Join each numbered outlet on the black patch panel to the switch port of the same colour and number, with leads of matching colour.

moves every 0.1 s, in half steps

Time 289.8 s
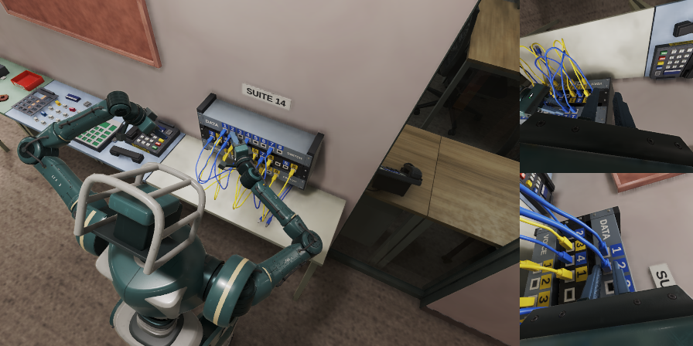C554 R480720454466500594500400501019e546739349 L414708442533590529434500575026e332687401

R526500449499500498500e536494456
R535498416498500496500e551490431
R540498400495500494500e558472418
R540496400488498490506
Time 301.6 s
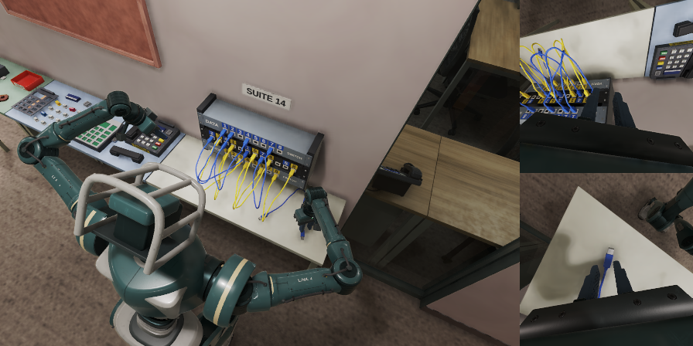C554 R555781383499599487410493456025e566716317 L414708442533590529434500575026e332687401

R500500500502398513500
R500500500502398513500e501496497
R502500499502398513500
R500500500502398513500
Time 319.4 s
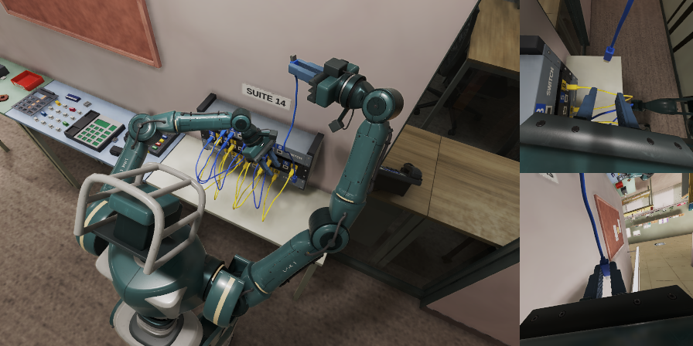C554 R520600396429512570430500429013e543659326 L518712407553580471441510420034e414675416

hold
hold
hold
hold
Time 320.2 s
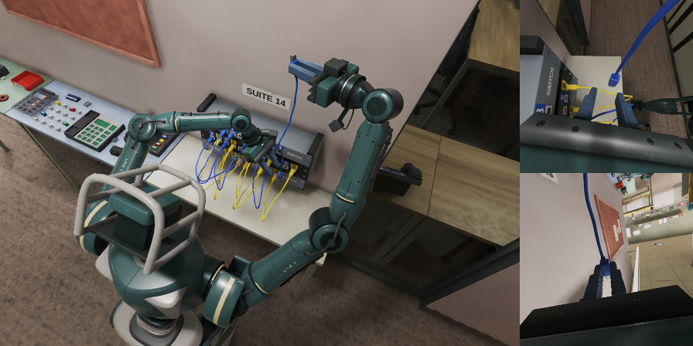C554 R520600396429512570430500429013e543659326 L518712407553580471441510420034e414675416

hold
hold
hold
hold
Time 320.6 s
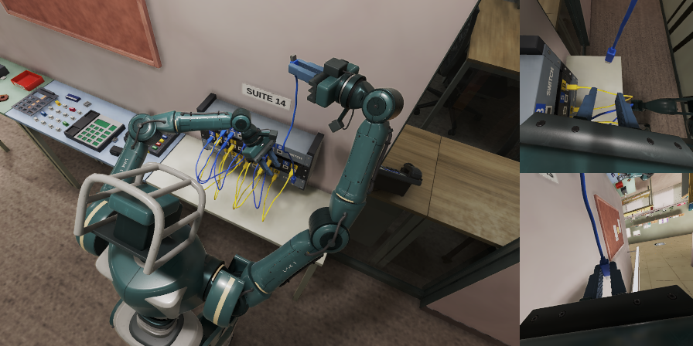C554 R520600396429512570430500429013e543659326 L518712407553580471441510420034e414675416

hold
hold
hold
hold
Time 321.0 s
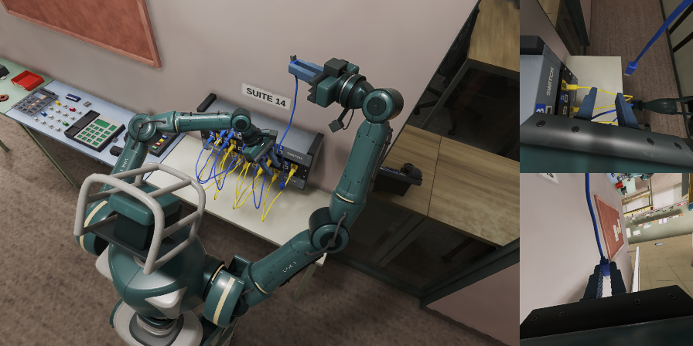C554 R520600396429512570430500429013e543659326 L518712407553580471441510420034e414675416

hold
hold
hold
hold
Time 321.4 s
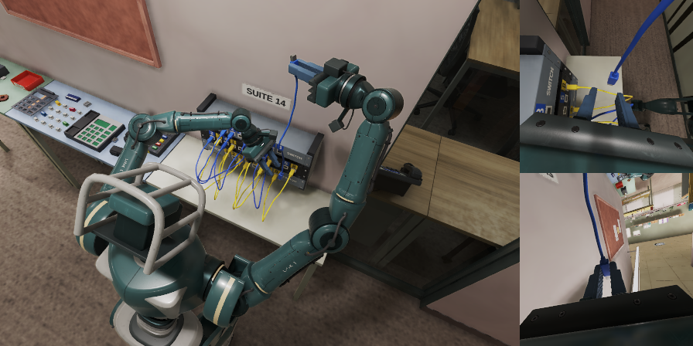C554 R520600396429512570430500429013e543659326 L518712407553580471441510420034e414675416

hold
hold
hold
hold
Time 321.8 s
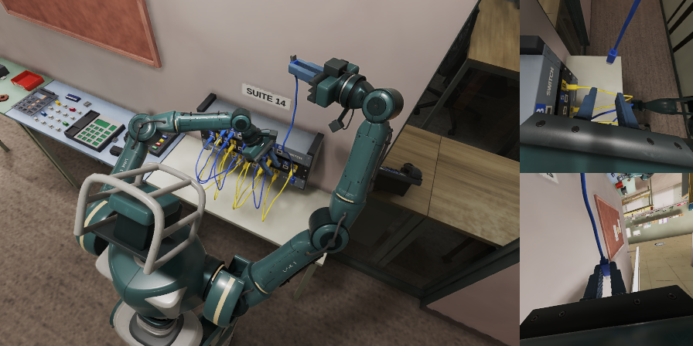C554 R520600396429512570430500429013e543659326 L518712407553580471441510420034e414675416

hold
hold
hold
hold
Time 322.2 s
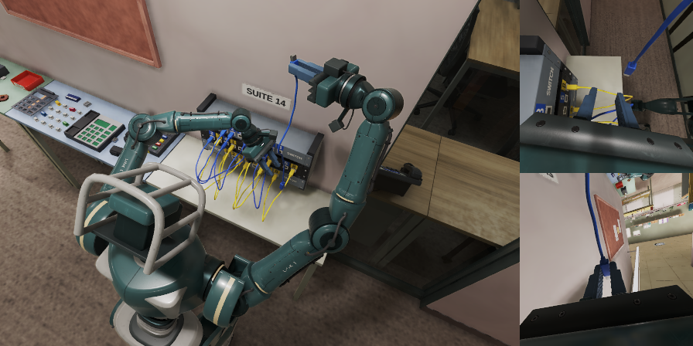C554 R520600396429512570430500429013e543659326 L518712407553580471441510420034e414675416

hold
hold
hold
hold
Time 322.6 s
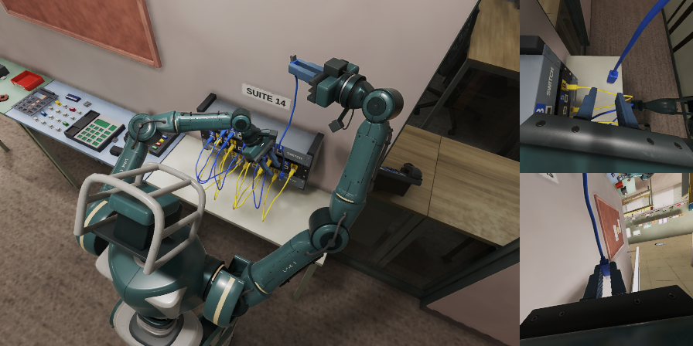C554 R520600396429512570430500429013e543659326 L518712407553580471441510420034e414675416

hold
hold
hold
hold
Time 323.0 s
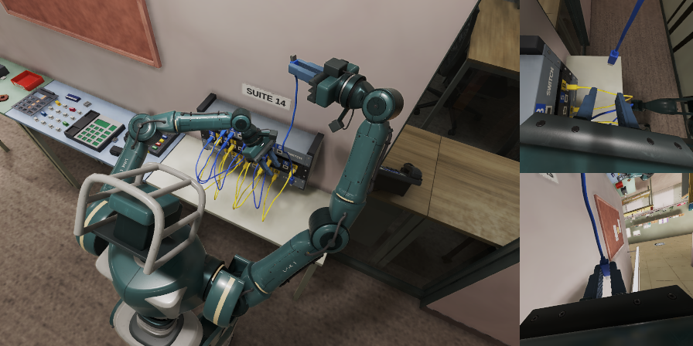C554 R520600396429512570430500429013e543659326 L518712407553580471441510420034e414675416

hold
hold
hold
hold
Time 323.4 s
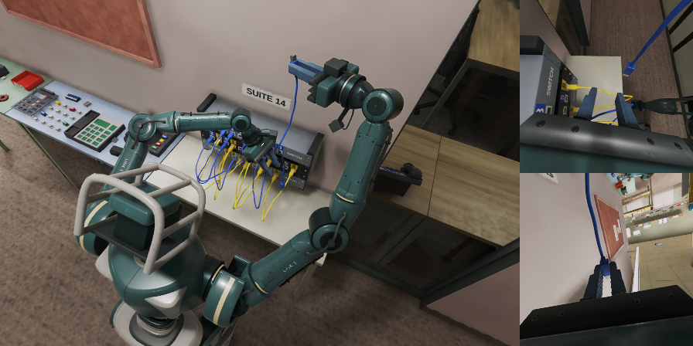C554 R520600396429512570430500429013e543659326 L518712407553580471441510420034e414675416

hold
hold
hold
hold
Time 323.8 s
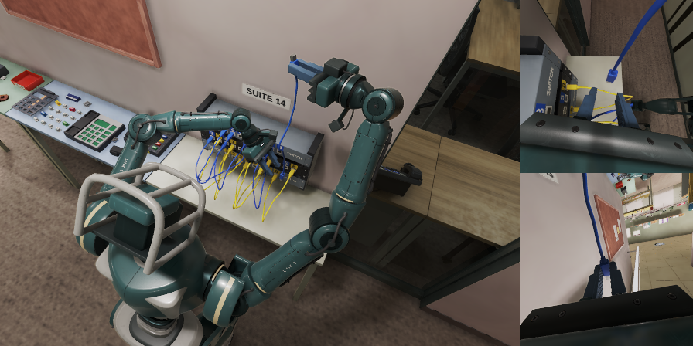C554 R520600396429512570430500429013e543659326 L518712407553580471441510420034e414675416

hold
hold
hold
hold
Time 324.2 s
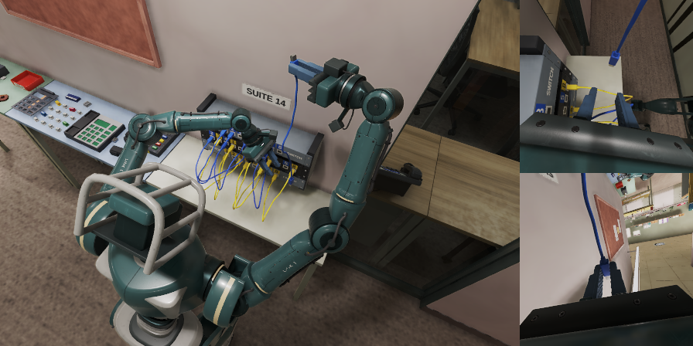C554 R520600396429512570430500429013e543659326 L518712407553580471441510420034e414675416

hold
hold
hold
hold
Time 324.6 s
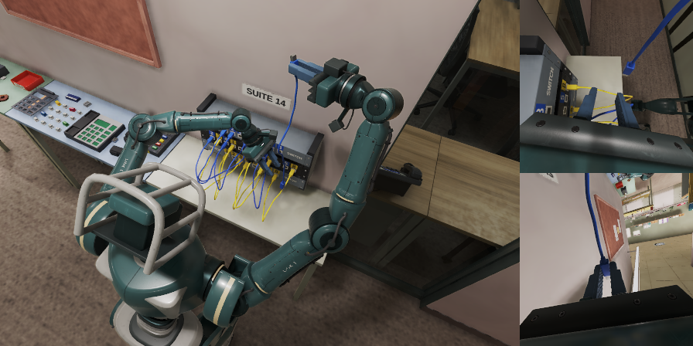C554 R520600396429512570430500429013e543659326 L518712407553580471441510420034e414675416

hold
hold
L508502489497502499500
L515504477496504495500
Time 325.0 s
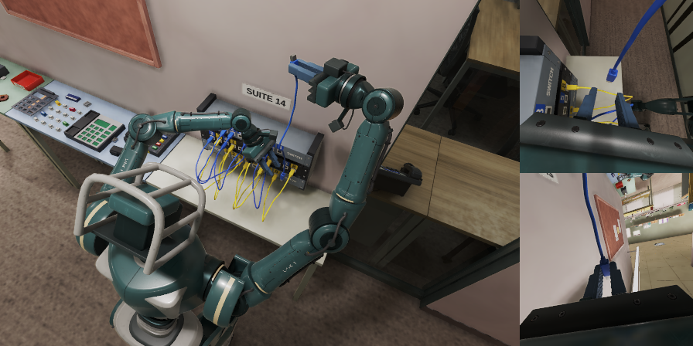C554 R520600396429512570430500429013e543659326 L518712406553579470440510420034e415675416

L524504468488510490500
L528502466484514486500
L528502471486512489500e522542509
L524500475492508493500e524532504
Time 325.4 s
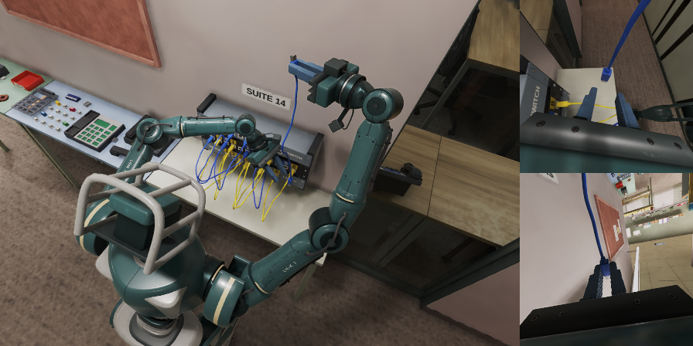C554 R520600397429512570430500429013e543659326 L524712399556572459435508425034e419682417

L514500487
L505500496
hold
hold
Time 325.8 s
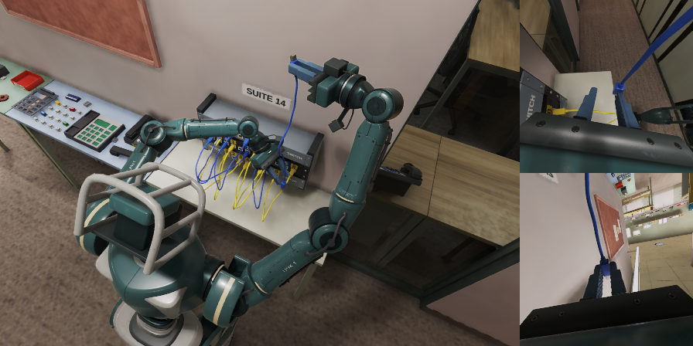C554 R520600397429512570430500429013e543659326 L526712398556570457434508426034e421683417

hold
hold
hold
hold
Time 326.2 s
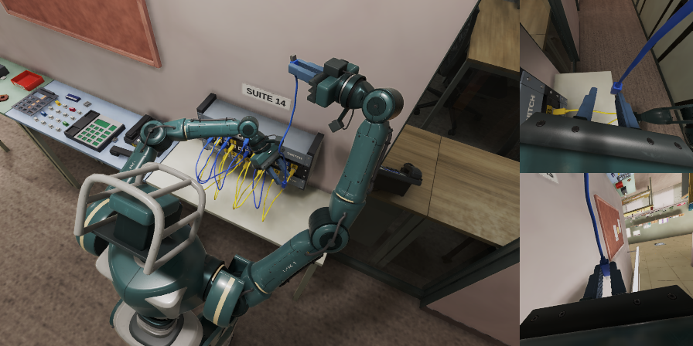C554 R520600396429512570430500429013e543659326 L526712398556571457434508426034e421683417

hold
hold
hold
hold
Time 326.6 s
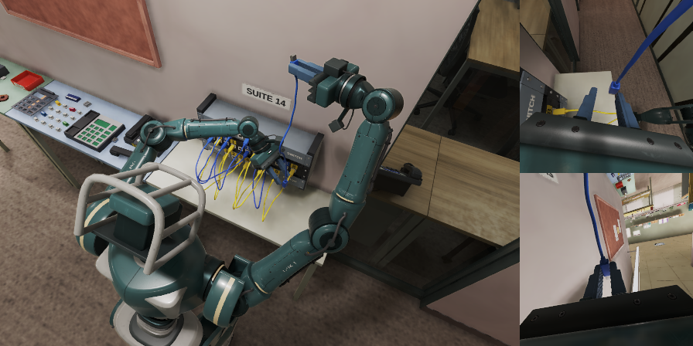C554 R520600396429512570430500429013e543659326 L526712398556571457434508426034e421683417

hold
hold
L491500495499500503500
L486502489498500505500
